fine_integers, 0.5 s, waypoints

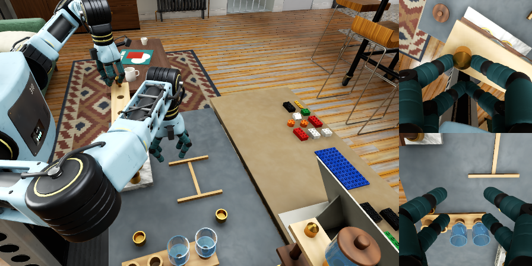R 454 -118 231, 0 -1 -100, 100 2 0, 41, tips 19 -28 131, 19 29 131, -19 29 131, -19 -28 131. L 313 188 306, 0 3 -100, 50 -87 -2, 14, tips 18 11 130, 19 -19 131, -19 -4 130, -19 5 130. Base. Camera 405 -601 731, 20 72 -67, 97 -25 2
45412,-11777,23129,22015,22354,-81,4072,1882,-2838,13073,1857,2853,13122,-1857,2853,13108,-1857,-2828,13121,31311,18791,30632,-30105,-8011,-90,1390,1825,1119,12983,1857,-1891,13053,-1857,-423,13005,-1857,493,12999,0,0,0

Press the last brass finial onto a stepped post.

45397,-11771,23139,22018,22357,-91,4121,1881,-2858,13076,1857,2853,13059,-1857,2870,13044,-1857,-2929,13058,31304,18819,29211,-30113,-8021,-115,19,1865,-1513,11496,1957,2403,9958,-1857,3226,9856,-1857,-3145,9859,4,0,1
